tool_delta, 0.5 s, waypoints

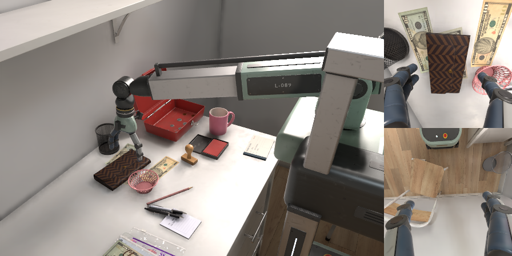R 803 495 1272, 0 100 0, -87 0 49, 126, tips 0 -75 146, 12 74 147, -12 74 147. L -237 735 943, -7 99 -10, 80 0 -60, 116, tips 0 67 145, 12 -66 146, -12 -66 147. Camera 815, 0 56 83, 100 0 0

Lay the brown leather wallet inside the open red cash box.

R500500500500500500500 L503498555500500500478t500491501i500507501m500506501
